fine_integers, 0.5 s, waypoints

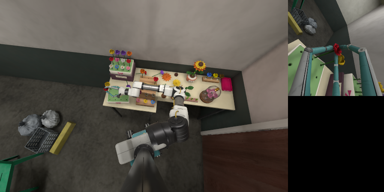R 572 152 190, 54 80 -24, 78 -38 49, 27, tips 0 -19 199, 17 11 200, -17 10 199. Base. Camera 30 -26 1177, 34 -12 -93, -34 -94 0
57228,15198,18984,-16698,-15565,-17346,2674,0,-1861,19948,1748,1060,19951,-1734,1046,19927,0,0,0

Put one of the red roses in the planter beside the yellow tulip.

57268,15224,18335,-16674,-15563,-17370,1193,0,-1397,19821,964,563,19723,-1169,765,19715,0,11,0
